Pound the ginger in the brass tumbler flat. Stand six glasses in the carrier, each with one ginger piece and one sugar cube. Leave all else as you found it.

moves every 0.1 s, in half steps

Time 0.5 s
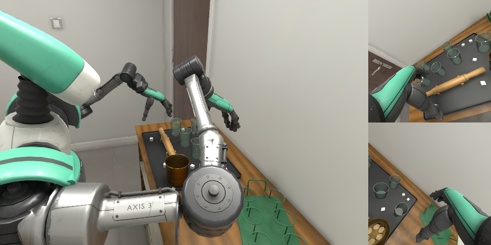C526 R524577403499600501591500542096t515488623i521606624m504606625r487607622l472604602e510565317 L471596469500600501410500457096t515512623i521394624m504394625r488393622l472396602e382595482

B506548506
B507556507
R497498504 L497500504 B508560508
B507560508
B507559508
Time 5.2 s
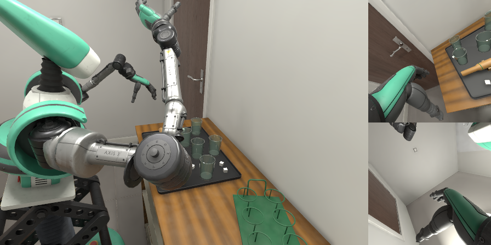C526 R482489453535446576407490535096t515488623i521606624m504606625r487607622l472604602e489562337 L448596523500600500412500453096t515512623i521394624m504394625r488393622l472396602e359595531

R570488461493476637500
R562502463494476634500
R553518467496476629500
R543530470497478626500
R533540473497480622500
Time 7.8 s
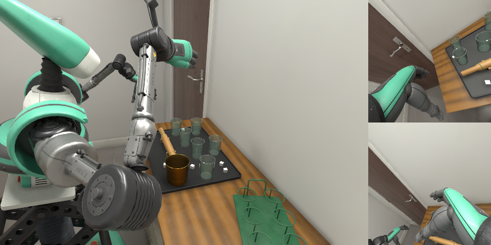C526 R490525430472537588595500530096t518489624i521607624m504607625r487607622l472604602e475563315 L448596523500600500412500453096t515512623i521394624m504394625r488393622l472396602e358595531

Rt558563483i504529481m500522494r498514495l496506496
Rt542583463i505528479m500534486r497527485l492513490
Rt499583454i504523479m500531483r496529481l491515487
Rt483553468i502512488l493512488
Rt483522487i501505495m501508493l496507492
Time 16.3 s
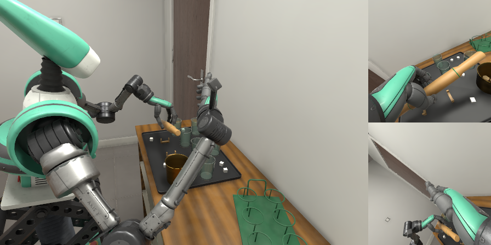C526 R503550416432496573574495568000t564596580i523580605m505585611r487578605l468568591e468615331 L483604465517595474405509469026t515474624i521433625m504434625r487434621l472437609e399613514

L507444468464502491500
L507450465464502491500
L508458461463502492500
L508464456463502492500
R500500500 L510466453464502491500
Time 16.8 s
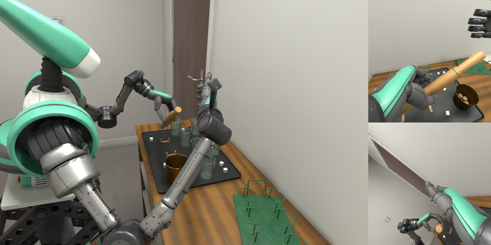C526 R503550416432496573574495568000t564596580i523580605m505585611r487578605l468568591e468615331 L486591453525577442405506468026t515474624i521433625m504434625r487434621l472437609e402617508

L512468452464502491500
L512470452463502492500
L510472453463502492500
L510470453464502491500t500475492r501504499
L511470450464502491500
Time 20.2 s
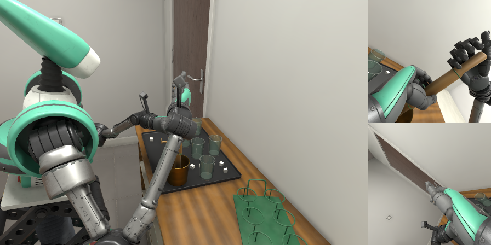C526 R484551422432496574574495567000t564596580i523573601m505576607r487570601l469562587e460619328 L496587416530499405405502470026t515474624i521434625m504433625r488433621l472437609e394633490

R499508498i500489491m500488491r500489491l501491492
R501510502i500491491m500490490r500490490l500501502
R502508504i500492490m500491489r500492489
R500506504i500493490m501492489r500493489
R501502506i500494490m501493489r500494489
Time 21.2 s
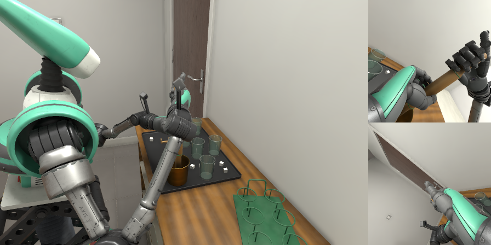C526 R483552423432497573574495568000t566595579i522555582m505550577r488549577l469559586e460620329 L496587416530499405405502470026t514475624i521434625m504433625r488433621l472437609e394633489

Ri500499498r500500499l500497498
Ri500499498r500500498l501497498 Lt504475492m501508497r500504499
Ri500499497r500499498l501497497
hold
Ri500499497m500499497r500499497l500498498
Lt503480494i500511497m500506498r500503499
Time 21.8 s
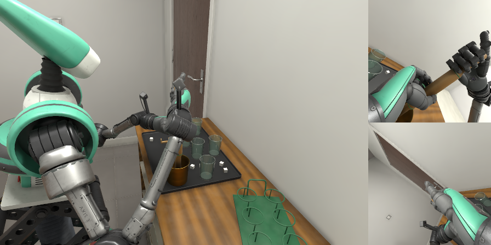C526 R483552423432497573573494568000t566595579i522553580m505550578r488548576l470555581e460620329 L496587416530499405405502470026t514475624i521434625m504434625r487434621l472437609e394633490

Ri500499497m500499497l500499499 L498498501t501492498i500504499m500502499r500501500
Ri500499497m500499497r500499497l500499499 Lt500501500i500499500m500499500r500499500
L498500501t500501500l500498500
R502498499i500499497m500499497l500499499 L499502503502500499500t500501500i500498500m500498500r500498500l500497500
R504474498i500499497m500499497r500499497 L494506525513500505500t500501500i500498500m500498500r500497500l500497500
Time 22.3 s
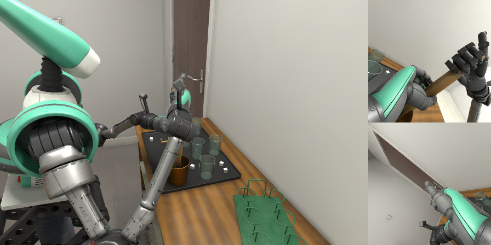C526 R484553423432496573573495568000t565595579i522552579m505549576r488547574l470553580e460620329 L496587416530499405405502470031t514477624i521432625m504432625r487432621l472436609e394633490

R505444497i500499497m500499497l500499499 L485510547527500509500t500504500i500495500m500495500r500494500l500494500
R505428497i500499497m500499497 L487512546532500511500t501509500i500490500m500490500r500490500l500486500
R505426497i500499497m500499497r500499497l500499499 L492516529534500510500t501513500i500486500m500486500r500487500l499482500
R509426496m500499497 L497516512534500510500t501515500i500484500m500484500r500485500l500483500
R509426496i500499497m500499496l500499499 L498518505535500512500t500516500i500483500m500483500r500483500l501486498
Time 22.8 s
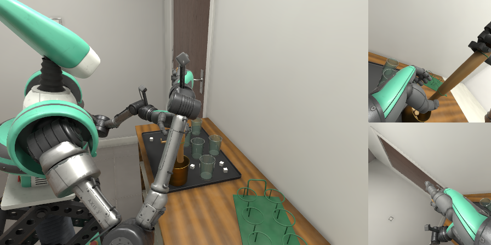C526 R485538422432497573573495568000t565596579i522550578m505547575r488545572l470552579e471609329 L493591425530524408405502470055t515488624i521418626m504419625r487419622l471418610e396626502

R507426496r500500497 L499518503535500512500t500517500i500483500m500483500r500483500l501487496
R505430497i500499497r500500497l501499499 L501518502535500512500t500517498i500487499m500483499r501485500l501488495
R503454496i500499496m500500496r500500497 L503518501534500510500i500492498l500489495e539464516
R501480497r500500497l500499499 L502518499534500510500t500505499i500495499m500495500r500494500
Rm500500496r500500497l500499499 L502518499536500509500
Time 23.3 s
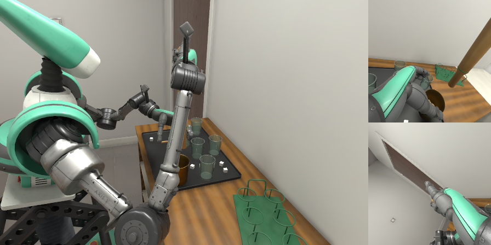C526 R487522421432496573573495568000t565596579i522548577m505546574r488543571l471551577e479598329 L493598426525556421405501470096t515512623i521395624m504394625r488395622l473398603e405618506

Ri500499496m500500496r500500497l500499499 L501516497536500509500
Rr500500497l500499499 L500518500535500512500
Rm500500496r500500497l500499499 L500518500535498512500
Rr500500497l500499499 L502518499534498510500
Rm500500496r500500497l500499499 L504518498534500510500
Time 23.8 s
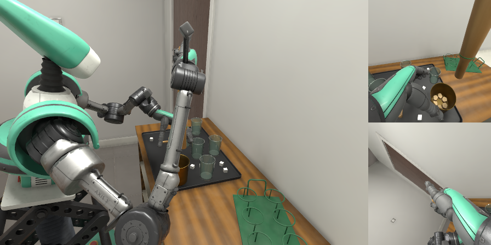C526 R487522421432496573574495568000t565596579i522547576m505545573r488542569l471550576e479598329 L493603427519580443405501470096t515512623i521394624m504394625r487393622l473397603e415609505

Rr500500497l500499499 L502512499521500507500
Rm500500496r500500497l500499499 L499504498508500503500
Ri500499496
Rm500500496r500500497l500499499
R498500501 L499500498
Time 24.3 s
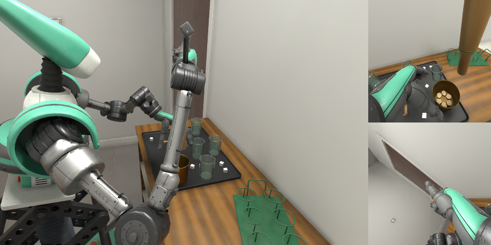C526 R487522421432496573574495568000t565596579i522546575m505544572r488541568l471549575e479598329 L493605427516586451405500470096t515512623i521394624m504394625r487393622l473397603e418607504

R500504500502500499500l500499499 L500516487489500496500
R500508500504500500500m500500496r500500497l500499499 L500534473479500494500
R498510501507500501500i501500496 L499544470474500493500
R496510502509500500500l500499499 L501542470474500493500
R496512500509500500500m500500496r500500497 L502538472474500493500
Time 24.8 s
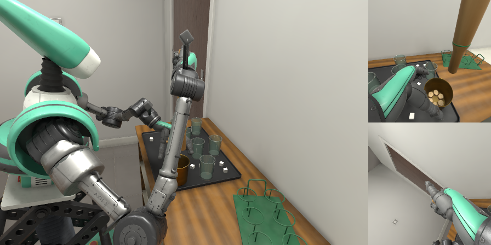C526 R487524422432492573574492567000t565596579i522545575m505543571r488540568l471547574e477603330 L494613420520576438405500470096t515512623i521394624m504394625r487393622l473397603e412616502

R497512499510500502500i500500496l500499499 L504534476476500492500t500496502i500506502m500502500r500502500l500502501e463532493
R498522501 L505528482484500494500t500491502i500512502m500508500r500508500l500506503
R498532501m500501496r500500497l500499499 L504520485492500497500t500487501i500515501m500512500r500511500l500510505
R498538501i500500496 L502510490t500488500i500506500m500512500r500511500l500511504
R499534498l500499499 Lt500503500i500495500m500512500r500511500l500505502
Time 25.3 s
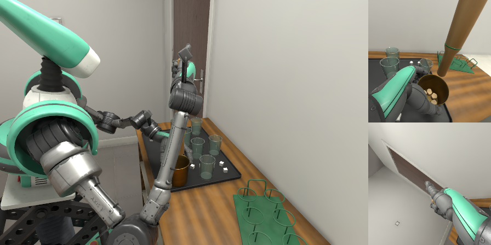C526 R486531422433488573574490567000t565596579i522545574m505542571r489539567l471546573e472610331 L495619416523566429405500470083t515503624i521404625m504405625r487405622l473409608e406621500

R502520499r500500497 Lt500495501i500504501m500501500r500505500l499500500
R500506500l500499499 Lt500478501i500514501m500502500
Rm500501496 Lt501460499i499520501m500505500l500499500
Rr500501497 Lt501457496i499521500m500510499
R496504500l500499499 Lt501460496i499522500
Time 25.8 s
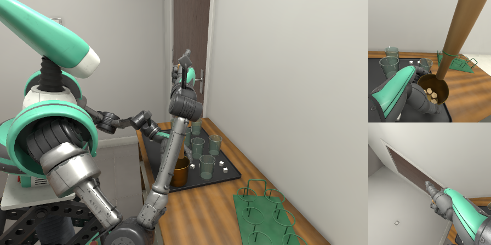C526 R486534422432488573574490567000t565596579i522545574m505542571r489539566l471545573e470612331 L495619415523567429405500470081t516501625i521404625m504405625r487410622l472409609e406621500

R473536509502500499500i500500496m500501496 Lm500511499r500501500
R448572516504500498500 Lt501462497i500524501m500512500r500505500
R449588514l501499498
R468584507 L500500500
R487576504m500501496
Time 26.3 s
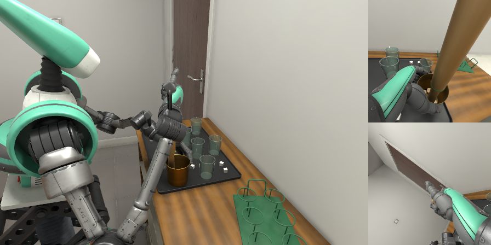C526 R477550424433487573574488566000t565596579i522544574m505542570r489539566l472544572e454625331 L495619416523567429405500470080t516500625i521404625m504405625r487410622l472409608e406621500

R495566503503498501500
R498544501504498503500r500501497
R499524503503500505500
Rm500501495
hold
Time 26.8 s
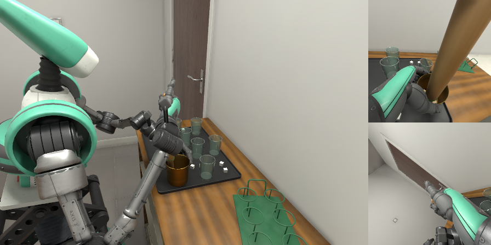C526 R476558424433488573574486566000t567595579i522544574m505541570r489539566l472544572e447629332 L495619416523567429405501470080t516499625i521403625m504405625r487410622l472409608e406621500

hold
hold
R509522500506498513500i500500496
R509524500508498516500
Lt500463497r501505500
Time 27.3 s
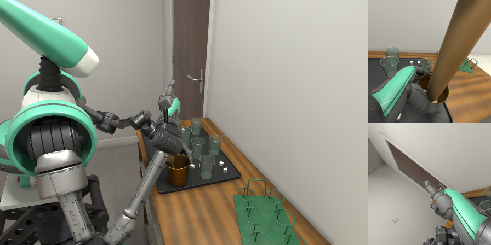C526 R475558424433487573574486566000t567595579i522544574m505541570r489539566l473544572e446630332 L495619416523567429405501470080t516499625i521403625m504405625r487410622l472409608e406621500

hold
R511524504
hold
R512516501
R518478487500498509500
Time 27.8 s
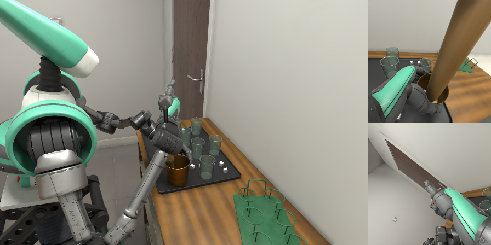C526 R476558424432488573574487566000t567595579i522544574m505541570r489539566l472544572e447629332 L495619416523567429405500470080t516500625i522404625m504405625r488410622l472409608e406621500

R522448472496498502500i500500495
R516482468501500502500
R506546477506500508500r500501497
R499556489510500511500
R498530496508500512500
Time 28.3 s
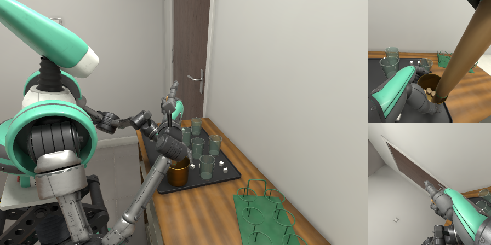C526 R478558418432487572574486566000t567595579i522543573m505541570r489538566l472544572e445630332 L495619416523567429405501469080t516499625i522403625m504405625r488410622l472409608e407621500

Rr499501497
R511528504m500501495
hold
R511526504l499499498
R514518502
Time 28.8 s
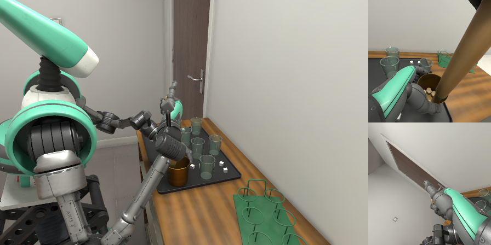C526 R477558418432488573574486566000t568594579i522543573m506541569r488538566l473544572e445630332 L495619416523567429405501469080t516499625i522403625m504405625r488410622l472409608e406621500

R529480499500498509500
R540448496497500504500
R534482492503500505500
R520548495507500510500r500501497
R507560496508500512500
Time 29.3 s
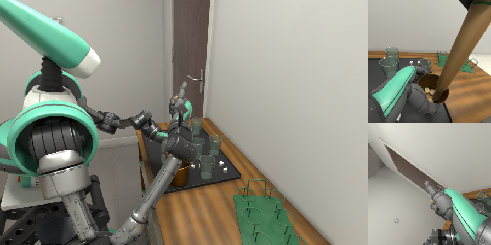C526 R484557417432484572574486566000t567595579i522543572m506540569r488538565l472543571e449629333 L495619416523567429405500470080t516499625i522404625m504405625r488410622l472409608e407621500

R504526503504502507500
R520484515495500504500
R533450522493500499500
R528480520501500502500r500501497
R514542515505500506500
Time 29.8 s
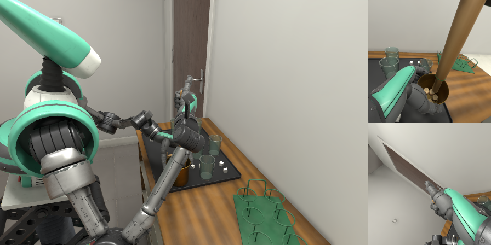C526 R488553420432488572573488567000t566596579i522543572m505540569r488538565l472543571e456625333 L496619416523567429405500470080t516500625i522404625m504405625r488410622l472409608e407621500

R504556509507500510500r500501497
R502530504506502508500
R507528505
Lt499463497i499525501
R509526505503498512500i500500496l499499498
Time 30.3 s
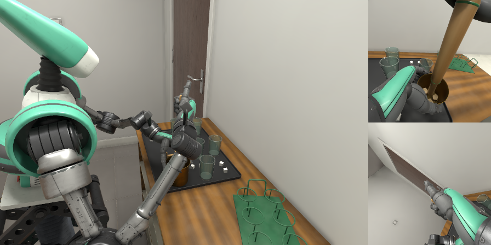C526 R488558421433486573574487566000t568594579i522543572m506540569r489538565l472543571e452628335 L495619416523567429405500470080t516499625i522403625m504405625r488410622l472409608e407621500

hold
R509518505
R508480516500500504500e525488497
R505450529497500499500e556466495
R498484528504500503500m500501496r500501497
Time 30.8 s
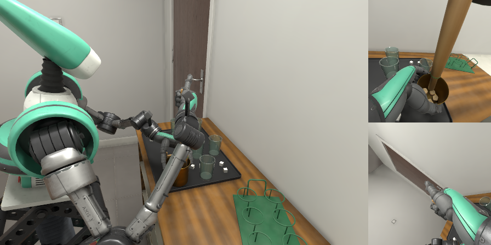C526 R489552425432489572573487567000t566595579i522542572m505540568r489537564l471542571e459625334 L495619416523567429405500470080t515500625i522404625m504405625r488411622l472409608e407622500

R493548521508500507500
R493562512510500511500r500501497
R495528507504500509500m500501496
R492484511498500505500i500500496r499501497
R479450512494498501500
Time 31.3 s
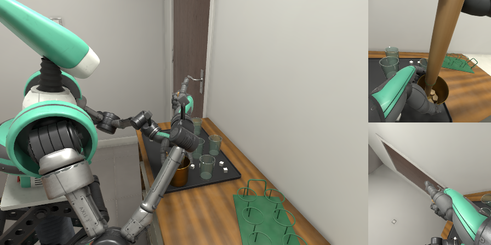C526 R486555428432487572574487567000t566595579i522542571m506540568r489537563l471542570e456627335 L495619416522567429405500470080t515500625i521404625m504405625r488410622l472409608e407621500

R470480508502500504500m499501496l500500498
R470544506506500508500r500501497
R482556504510500511500m500501496
R495530503507500510500l500500498
R506530504r499501497
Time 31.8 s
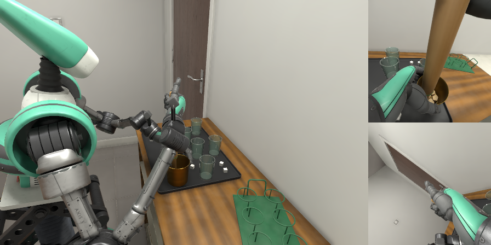C526 R480557429433485572574486566000t567595579i522542571m506540568r489537563l472542570e451629335 L495619416523567429405500470080t515500625i521404625m504405625r488410622l472409608e407621500

R509530505
Lt501463497i498525500
hold
R510516502506498513500
R513460500504498505500
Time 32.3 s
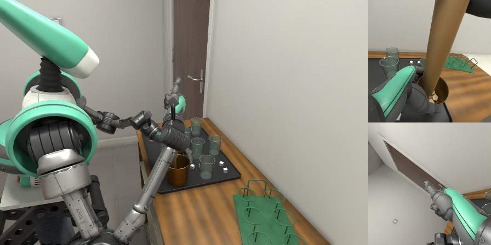C526 R480557429432486572573487567000t567595579i522542571m506540567r489536563l472542570e452628334 L495619416523567429405500470080t515500625i521404625m504405625r488410622l472409608e407621500

R518392491503500496500m499501496
R524322468505500497500r500501497l500500498
R529302450506500504500m500501496 L500488500
R522362458 L502386499e552456497
R509444482r500501497l500500498 L502290499e599408494
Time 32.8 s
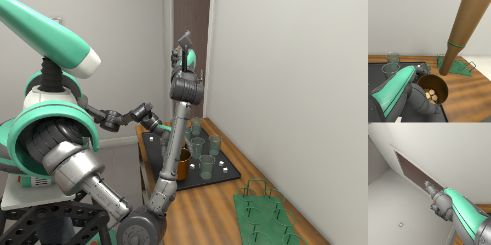C526 R486520421432485571573484567000t566595579i522542571m506539567r489536562l472541570e477607335 L496604416523566429405500469080t514500625i520405625m503406625r487411622l472409608e410618500

Rm500501496 L496410497t504462497e542454508
R500506500 L496622500e444540514
R499534503i500500496r499501497 L496672502e422566509
R499560503l500500498 L494584501
R499562498 L497518499
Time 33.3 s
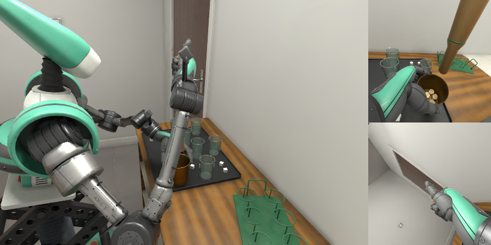C526 R487528421432484572573485566000t566595579i522542570m506539566r488536562l472541569e473611334 L495619416523567429405500470080t515500625i520404625m503406625r487411622l472408608e408619501

R498542496m500501496r500501497 L499506498
R497520499
R499506503500500500500l500500498 L498500501
R499500503r500501497
R498500501499500498500m499501496
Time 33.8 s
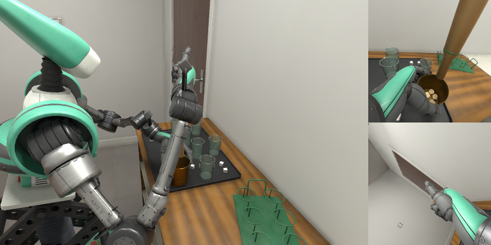C526 R486532421432484572574484566000t566595579i522542570m506539566r489536562l472541569e469616335 L495619416523567429405500470080t515500625i520404625m503406625r487411622l472408608e407620501

hold
R496504502l500500498
R477536516
R456574528502500499500 Lt501463497i500524500r500503500
R457592526501500497500r499501496
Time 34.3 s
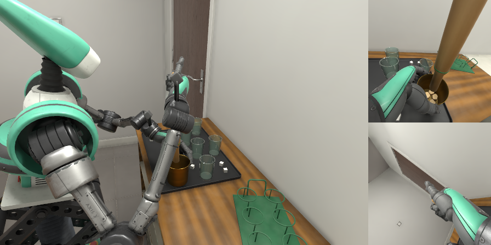C526 R481542425432484572573483566000t566595579i522542570m505539566r489536561l472540569e463621335 L495619416523567429405500470080t515500625i521405625m504406625r487411622l472408608e407620501

R472588516498500496500
R486582509500500500500
R495576503503500505500m500501496l500500498
R498552501505498506500
R499530503504498507500
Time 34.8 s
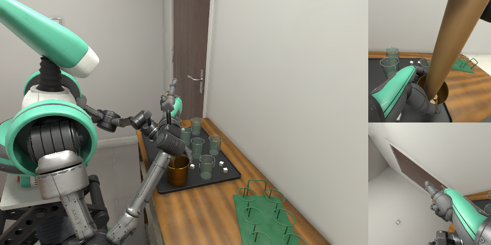C526 R477557426432483572573481565000t567595579i522542570m506539566r489535561l473540569e446631336 L495619416523567429405501470080t514500625i521404625m504406625r487410622l472408608e407619501

R507528505
R511528504 Lr501505500
hold
R512526501507498514500
hold
R513520500
